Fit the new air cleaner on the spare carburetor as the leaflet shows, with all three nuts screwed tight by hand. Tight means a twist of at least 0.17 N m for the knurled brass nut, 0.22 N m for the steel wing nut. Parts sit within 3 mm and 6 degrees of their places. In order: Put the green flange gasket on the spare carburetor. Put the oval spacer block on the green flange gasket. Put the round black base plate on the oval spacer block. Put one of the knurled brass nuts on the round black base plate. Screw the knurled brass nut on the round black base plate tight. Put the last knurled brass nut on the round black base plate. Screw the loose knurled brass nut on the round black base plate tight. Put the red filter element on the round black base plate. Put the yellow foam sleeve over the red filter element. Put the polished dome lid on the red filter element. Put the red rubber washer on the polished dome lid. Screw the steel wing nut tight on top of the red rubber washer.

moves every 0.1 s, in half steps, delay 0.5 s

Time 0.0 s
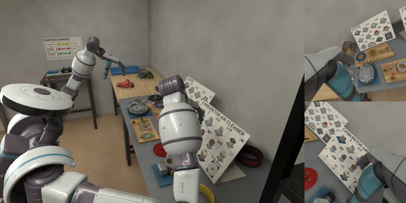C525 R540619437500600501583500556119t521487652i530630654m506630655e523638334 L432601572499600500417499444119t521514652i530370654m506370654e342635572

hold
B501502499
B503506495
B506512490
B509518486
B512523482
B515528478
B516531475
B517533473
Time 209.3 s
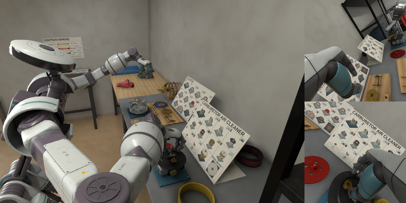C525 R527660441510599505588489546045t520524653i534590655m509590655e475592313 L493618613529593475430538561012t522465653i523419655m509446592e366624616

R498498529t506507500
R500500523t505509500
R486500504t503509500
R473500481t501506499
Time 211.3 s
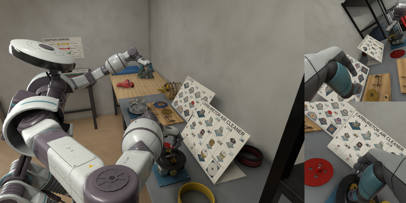C525 R523660447510599505588489546048t520521654i534590655m509590655e480590318 L493617613529593475430538561012t522465653i523419655m509446592e366624616

R534500471t498496500e479504480
R540502498t496495501e504498507
R523502512t497496500e514496513
R500502512t498499500e508496509
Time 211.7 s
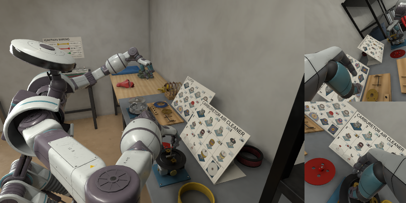C525 R521660444511599505588488546037t525532653i534590655m509590655e477591315 L493618613529593475430538561012t522465653i523419655m509446592e366624616

R486500515t500502500
R481500518t502503500
R485500522t505504500
R493500527t506505500
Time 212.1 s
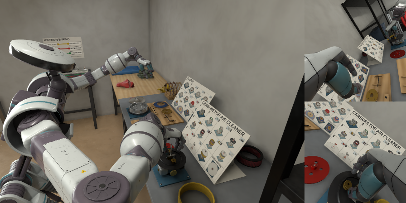C525 R527660441510599505588489546045t521524653i534590655m509590655e476591313 L493618612529593475430538561012t522465653i523419655m509446592e366624616

R498500529t507506500
R500502523t506509500
R484502505t504510499
R471500482
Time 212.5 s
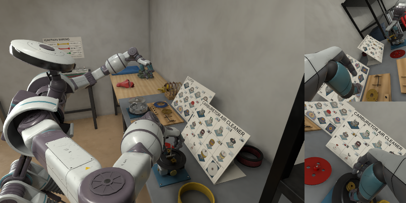C525 R524660444510599505588488546047t517522653i534590655m509590655e478590316 L493617612529593475430538561012t522465653i523419655m509446592e366624616

R488498459t499500500
R513498446t497497500
R516500463t497496500
R509500488
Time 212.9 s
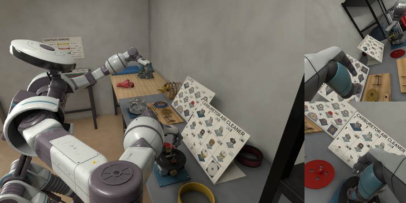C525 R522660448510599505588489546041t524528653i534590655m509590655e481590319 L493618613529593475430538560012t522465653i523419655m509446592e366624616

hold
hold
hold
hold
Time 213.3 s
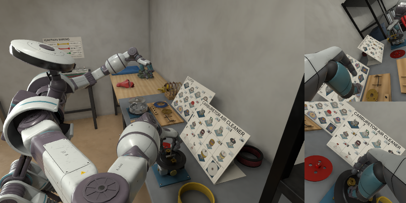C525 R522660439511599505588488545041t522528653i534590655m509590655e473592311 L493617612529592475430538561012t522465653i523419655m509446592e366624616

R499500498
hold
hold
R517500506e511492507
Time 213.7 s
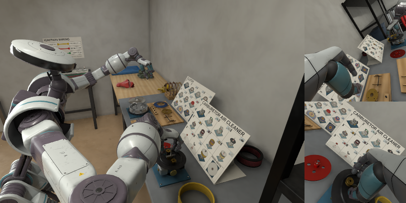C525 R523660440510599505588488546043t522527653i534590655m509590655e473592311 L493618613529592475430538561012t522465653i523419655m509446592e366624616

R533502513e516488519
R521502513
R499502510
R486498512t501503500
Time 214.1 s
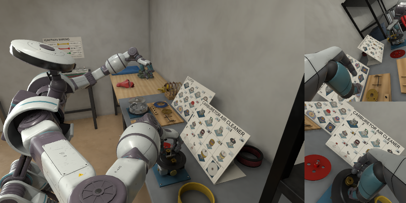C525 R523660439510599505588488545043t522527653i534590655m509590655e473592311 L493618613529593475430538561012t522465653i523419655m509446592e366624616

R482500517
R486500524t504504501
R493500527t505505500
R497502527t506507500
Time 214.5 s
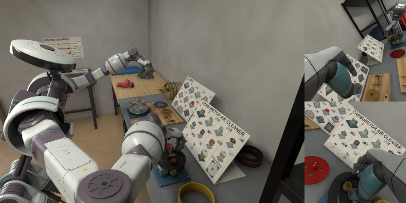C525 R526660441510599505588489546045t519524653i534590655m509590655e476591314 L493618613529593475430538561012t522465653i523419655m509446592e366624616

R499502522t506509499
R486500504t503509499
R473498481
R488498459t498499500
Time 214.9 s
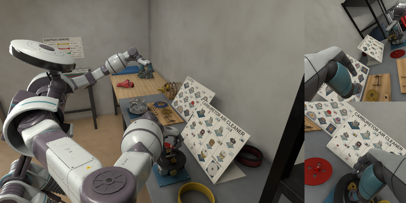C525 R523660445510599505588489546048t519521654i534590655m509590655e479590317 L493617612529593475430538561012t522465653i523419655m509446592e366624616

R517500449t497497500e460506459
R536502470t497496500e482500481
R539500500e503494505
R521502513
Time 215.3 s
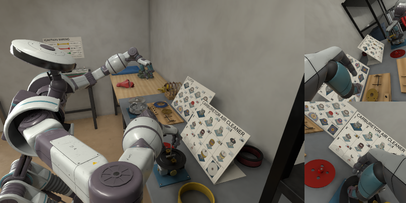C525 R520660447510599505588489546039t524531653i534590655m509590655e479591317 L493618613529593475430538561012t522465653i523419655m509446592e366624616

R500500512
R485498513
R482500517t503503500
R488500523t504504500
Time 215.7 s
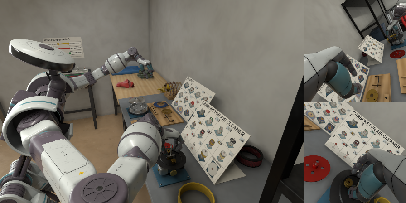C525 R526660440510599506588488546042t521527653i534590655m509590655e475591313 L493617612529593475430538561012t522465653i523419655m509446592e366624616

R493500527t505504501
R498502529t506506500
R500502523t506508500
R484500505t504509499
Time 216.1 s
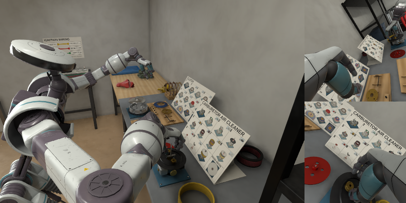C525 R524660443510599505588488546045t518524653i534590655m509590655e477591315 L493617612529593475430538561012t522465653i523419655m509446592e366624616

R471500482t501507499
R488500459t498500500
R517498449t497497500e459508457
R536500470e481500479
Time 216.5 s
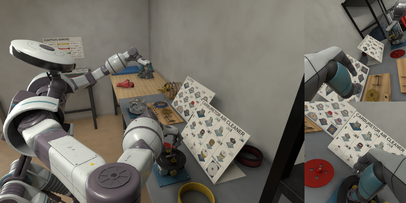C525 R523660448510599505588489546045t523525654i534590655m509590655e481590319 L493618613529593475430538561012t522465653i523419655m509446592e366624616

R539502500e504494507
R521504513
R500500512
R486498512
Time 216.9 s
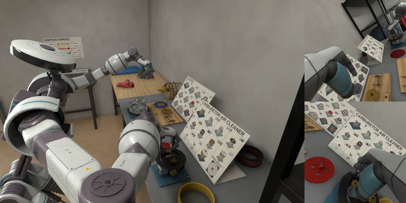C525 R522660441511599505588488545040t523529653i534590655m509590655e474592312 L493617613529592475430538561012t522465653i523419655m509446592e366624616

R482500517
R486500524t504503500
R493500527t505504500
R498502529t506506500
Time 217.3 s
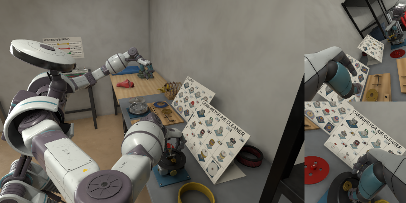C525 R526660442510599505588489546045t519524653i534590655m509590655e475591313 L493618613529593475430538561012t522465653i523419655m509446592e366624616

R500502523
R484500505t503509499
R471498482
R488498459t499501500e465504463
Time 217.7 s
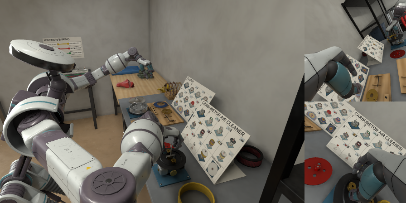C525 R523660445510599505588489546047t519522653i534590655m509590655e479590316 L493617612529593475430538561012t522465653i523419655m509446592e366624616

R518500448t498497500e459506457
R536500470t497497500e479504480
R539504500e504500507
R522500515t499499500e514494513
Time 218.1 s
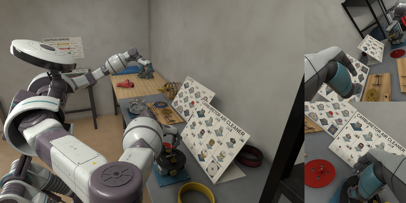C525 R520660447510599505588489546039t524530653i534590655m509590655e479591317 L493618613529593475430538561012t522465653i523419655m509446592e366624616

R498500513e508498507
R485498513e509496511
R482500517t504503500
R488500523
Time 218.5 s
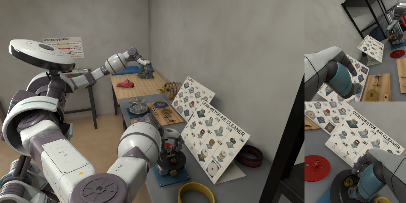C525 R526660440510599506588488546042t522527653i534590655m509590655e475591313 L493617612529593475430538561012t522465653i523419655m509446592e366624616

R493500527t505504500
R498502529t506506500
R500502523t505508500
R484500505t503509500
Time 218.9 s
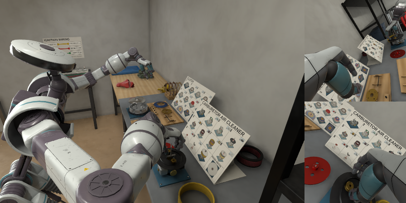C525 R524660443510599505588488546045t518524653i534590655m509590655e477590315 L493617612529593475430538561012t522465653i523419655m509446592e366624616

R471500482
R488500459t499500500
R516500447t497497500
R536500470e481502479
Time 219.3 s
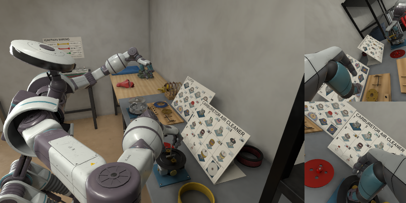C525 R523660448510599505588489546045t523525654i534590655m509590655e481590319 L493618613529593475430538561012t522465653i523419655m509446592e366624616

R539500500t498498500e505492509
R522502515e514488517
R500502512e508498507
R486498512e508496509
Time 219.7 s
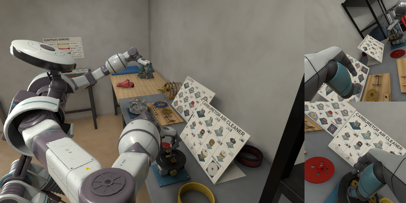C525 R522660441511599505588488545040t523529653i534590655m509590655e474592312 L493617613529592475430538561012t522465653i523419655m509446592e366624616

R482500517t504503500e513496511
R486500524t505503500
R493500527
R498500529t506505499
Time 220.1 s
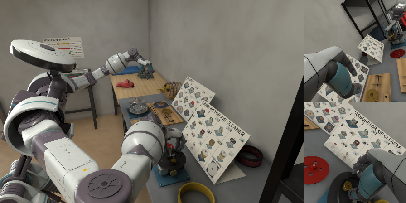C525 R526660442510599505588489546045t518525653i534590655m509590655e476591313 L493618613528593475430538561012t522465653i523419655m509446592e366624616

R500500523t506508499
R484500505
R471500482t501506499
R488500459t498500500
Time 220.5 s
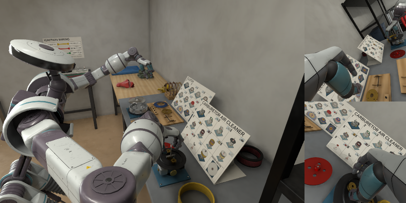C525 R523660445510599505588489546047t519522654i534590655m509590655e479590317 L493617612529593475430538561012t522465653i523419655m509446592e366624616

R513500446t497498500
R517500462t497497501
hold
hold
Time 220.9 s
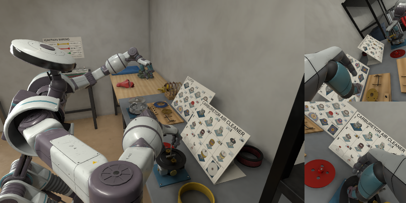C525 R520660447510599505588489546040t525529653i534590655m509590655e479590317 L493618613529593475430538561012t522465653i523419655m509446592e366624616

hold
hold
hold
R520500507e513492511
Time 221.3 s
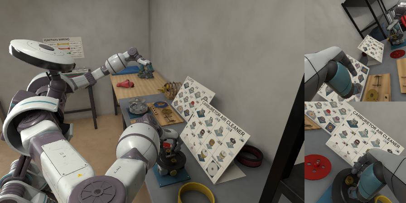C525 R522660439510599506588488546042t522527653i534590655m509590655e473592310 L493617612529593475430538561012t522465653i523419655m509446592e366624616

R536500514e519490521
R522502515e516492519
R499502510
R486500512
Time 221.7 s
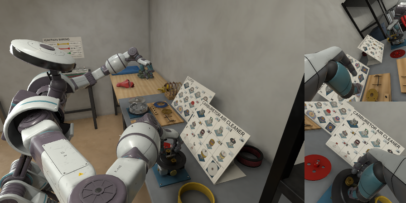C525 R522660439510599505588488545042t522527654i534590655m509590655e473592311 L493617613529593475430538561012t522465653i523419655m509446592e366624616

R483500519
R486500524t505503500
R491500528t507505499
R498502529t508507499
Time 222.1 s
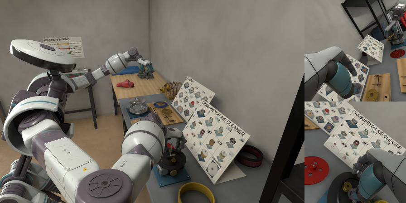C525 R526660441510599505588489546045t519524654i534590655m509590655e476591314 L493618613528593475430538561012t522465653i523419655m509446592e366624616

R500502523t507509499
R483502503t503509499
R470500480t501507499
R487498457t498499500
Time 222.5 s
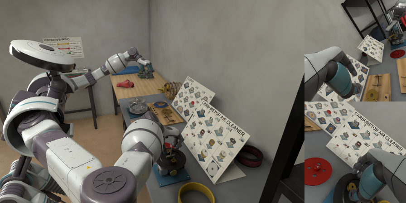C525 R523659445510599505588489546048t518521654i534590655m509590655e479590317 L493617612529593475430538561012t522465653i523419655m509446592e366624616

R513498446t497497501e458508455
R516500463t497496501e470504471
R509502488e491500489
Rt499499500
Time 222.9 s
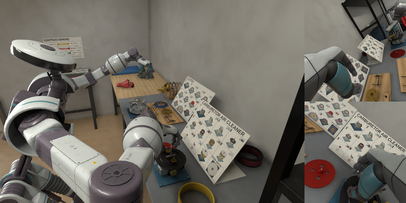C525 R520660447510599505588489546039t525530653i534590655m509590655e479591317 L493618613529593475430538561012t522465653i523419655m509446592e366624616

hold
hold
hold
R518500508
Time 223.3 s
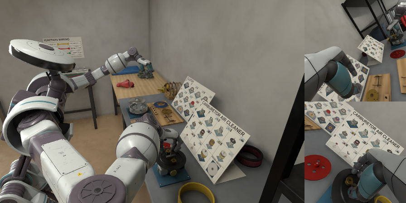C525 R522660439510599506588488546042t522527653i534590655m509590655e473592311 L493617612529593475430538561012t522465653i523419655m509446592e366624616

R534500515
R522502515
R502502511
R486500512
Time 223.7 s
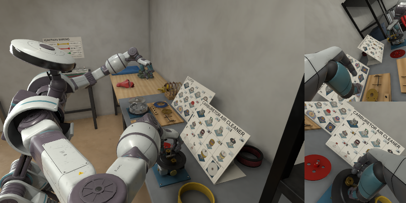C525 R522660439510599505588488545042t522527653i534590655m509590655e473592311 L493617613529593475430538561012t522465653i523419655m509446592e366624616

R483500519t503504500
R486500524t504505500
R493500527t506506500e521490520
R498498529t507507500e519490521
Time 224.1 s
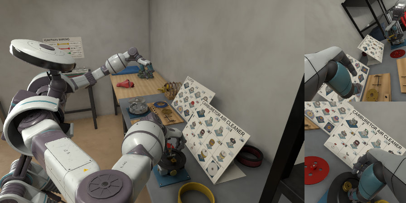C525 R527660442510599505588489546046t519523653i534590655m509590655e476591314 L493618613529593475430538561012t522465653i523419655m509446592e366624616

R500498523t508510499e517490520
R485500506t506512499
R471498487t508513499
R486498464t509511499
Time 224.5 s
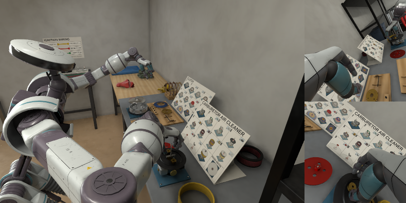C525 R523660445510599505588489546048t517521654i534590655m509590655e479590317 L493617612529593475430538561012t522465653i523419655m509446592e366624616

R514498453t508505499
R534500471t499497500
R539500500t496494501
R524502514t495494501
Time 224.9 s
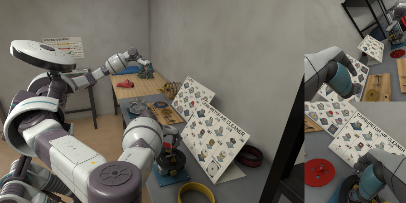C525 R521660446510599505588489546040t519530653i534590655m509590655e479590317 L493618613529593475430538561012t522465653i523419655m509446592e366624616

R504502511t496499500
R487502514
R483500519t501504500
R486500524t504504500e517490518
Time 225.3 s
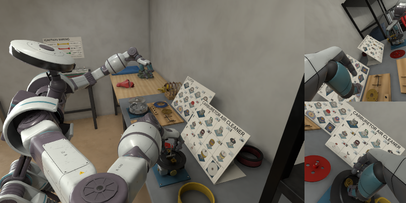C525 R526660440510599505588488546042t524527653i534590655m509590655e475591313 L493617612529592475430538561012t522465653i523419655m509446592e366624616

R492502526t506505500e519488521
R495502528t508507500
R496502525t510509500
R484500509t510512499
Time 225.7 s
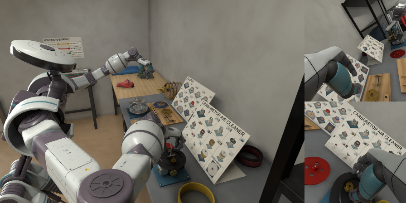C525 R525660443510599505588489546046t516523653i534590655m509590655e477591315 L493617612529593475430538561012t522465653i523419655m509446592e366624616

R472500484t505510499
R487500457t500502500
R512500445t497497500
R516500463t496496500
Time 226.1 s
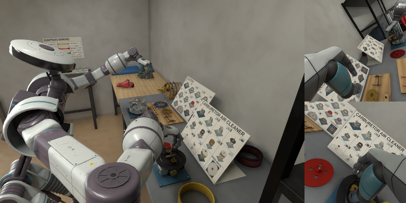C525 R523660448510599505588489546047t521522654i534590655m509590655e481589319 L493617612529593475430538561012t522465653i523419655m509446592e366624616

R507500489
hold
hold
R500500500
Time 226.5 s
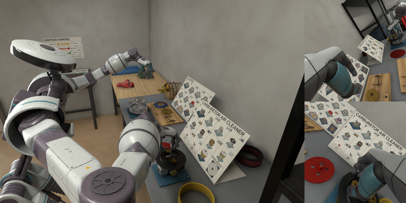C525 R521660441511599505588488545039t524530653i534590655m509590655e474592312 L493617613529592475430538561012t522465653i523419655m509446592e366624616

hold
R499496498500498500500
R499488503500494500500
R497488506500486500500
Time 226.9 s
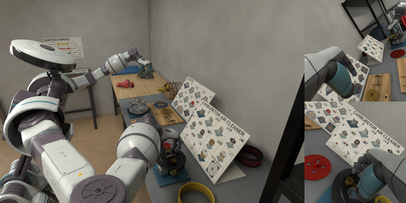C525 R522660440510599505588488546042t522527653i534590655m509590655e473592311 L493618613529593475430538561012t522465653i523419655m509446592e366624616

R495494507498478501500
R493500508499472503500
R493500508501470502500e488494491 Le500500500
R492502507501470502500
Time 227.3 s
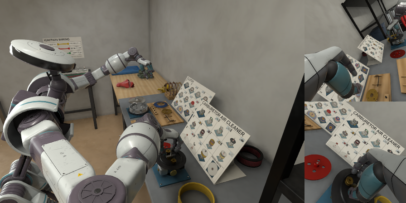C525 R522659439510599505587488547042t522527653i534590655m509590655e472592310 L493617612529593475430538561012t522465653i523419655m509446592e366624616

R492502507501472502500
R495502507501478502500
hold
hold
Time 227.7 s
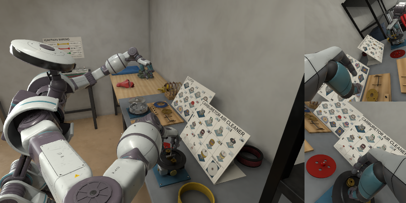C525 R521658441509599506577489563042t522527653i534590655m509590655e471591309 L493618613529593475430538561012t522465653i523419655m509446592e366624616

hold
hold
Rt500495501i499506501m499495497
Rt499483503i495519503m498479484
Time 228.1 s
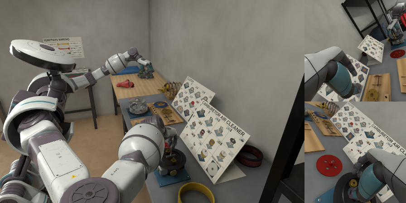C525 R520658443507599508566490574042t522527653i534590655m509590655e470591308 L493617613529593475430538561012t522465653i523419655m509446592e366624616

Rt500471501i492530501m498468463
Rt500470499i491528498m500471452
Rt501475496i493521495m501487462
Rt500486497i495511497m501497476
Rm501500489
Rm500500494
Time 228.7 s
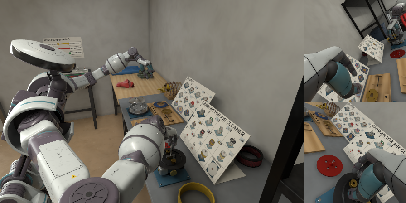C525 R520658443507599508566490574052t521516655i531603657m508575644e470591308 L493617613529593475430538561012t522465653i523419655m509446592e366624616

Rt500506501i500498500
Rt500510501i499496501m500500499
Rt500512501i499494501
Rt500511500i500494500
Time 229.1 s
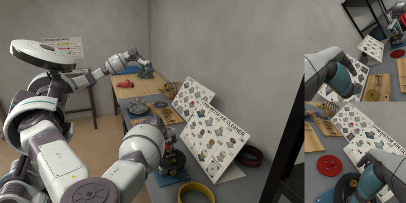C525 R520658443507599508566490574084t521487652i522630653m508555597e470591308 L493617613529593475430538561012t522465653i523419655m509446592e366624616

Rt500510500i500494499
Rt500510500i500493499
Rt500511500i500493499
Rt500511500i500491500
